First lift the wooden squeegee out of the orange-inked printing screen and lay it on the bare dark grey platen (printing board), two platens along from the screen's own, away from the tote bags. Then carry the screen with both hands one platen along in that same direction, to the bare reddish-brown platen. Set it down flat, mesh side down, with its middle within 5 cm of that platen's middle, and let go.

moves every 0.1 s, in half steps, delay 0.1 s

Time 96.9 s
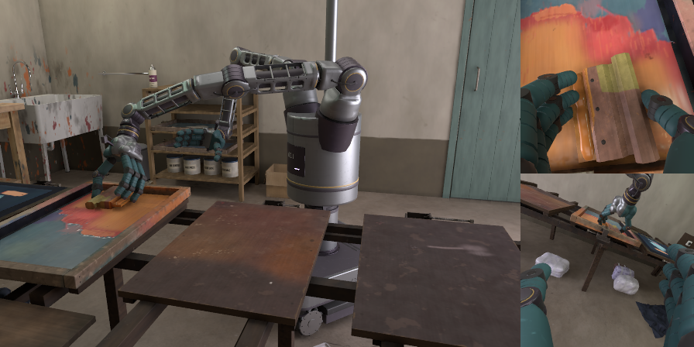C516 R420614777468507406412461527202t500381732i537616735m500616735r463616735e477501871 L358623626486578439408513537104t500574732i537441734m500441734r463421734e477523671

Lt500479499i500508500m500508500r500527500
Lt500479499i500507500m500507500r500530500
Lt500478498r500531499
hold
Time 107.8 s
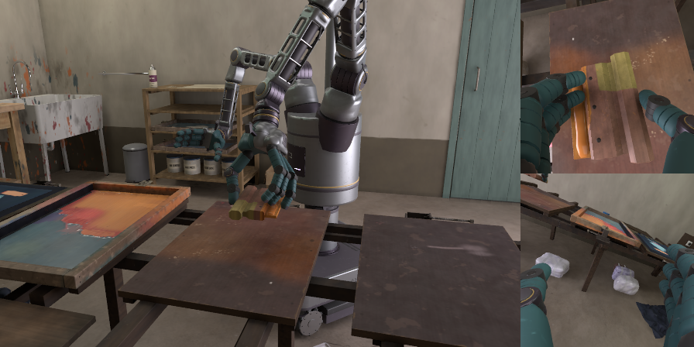C516 R420614777468507405412461527202t500381732i537616735m500616735r463616735e476501871 L502599539486582444409511539096t500571732i537451734m500446734r463419734e576437605

L611498454498496499500e561490499
L611500456500494500500
L609500460
L609500460498494499500
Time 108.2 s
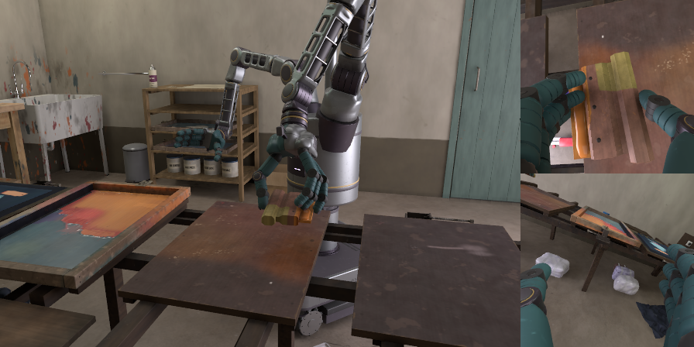C516 R420614777468507405412461527202t500381732i537616735m500616735r463616735e477501871 L525599530487581443408511537096t500571732i537451734m500446734r463419734e589434606

L614502465499494497500
L612504468498494499500
L613502469498492499500
L615506470498492499500
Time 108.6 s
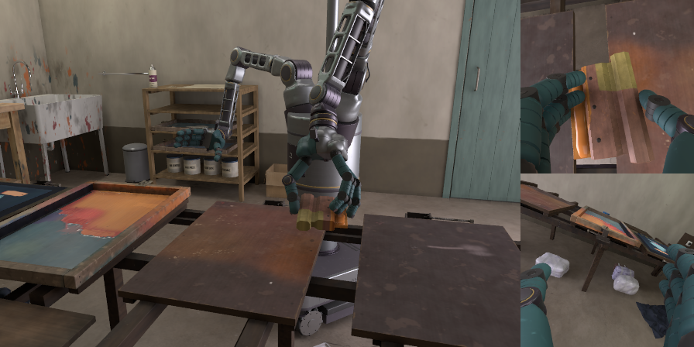C516 R420614777468507405412461527202t500381732i537616735m500616735r463616735e476501871 L548601523490581442406512533096t500571732i537451734m500446734r463419734e599433607

L613504469498492499500
L615506470500492500500
L614506472498492499500
L614506472498492499500
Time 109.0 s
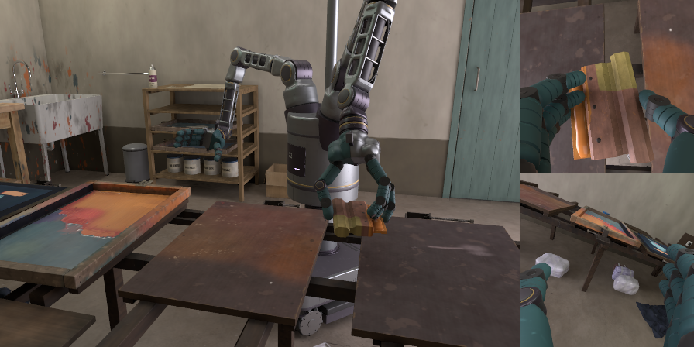C516 R420614777468507405412461527202t500381732i537616735m500616735r463616735e476501871 L571603516493581442405512528096t500571732i537451734m500446734r463419734e609433608

L612504471498492499500
L612504471498492499500
L613506474498492499500
L611516473498494499500e567526493
